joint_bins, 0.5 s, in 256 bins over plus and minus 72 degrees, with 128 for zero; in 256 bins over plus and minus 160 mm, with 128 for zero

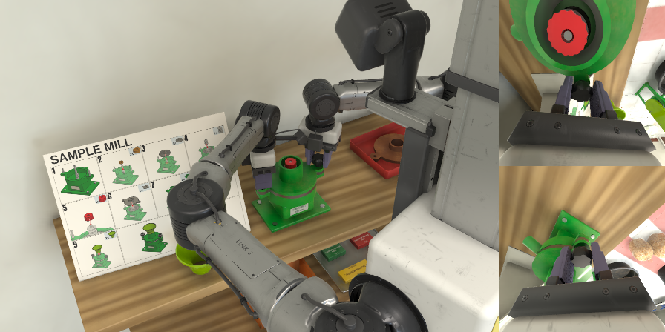R joints 76 51 -78 108 82 -94 121, 503 -257 134, 0 0 -100, -91 -41 0, 31. L joints 86 -3 -91 67 86 -88 -56, 554 -108 133, 0 0 -100, -81 59 0, 31. Torso joints 340. Base. Camera -194 603 1026, 57 -52 -64, -70 -72 -5

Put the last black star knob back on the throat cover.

128 128 128 128 128 128 128 125 128 128 128 128 128 128 128 126 128 128 128 128
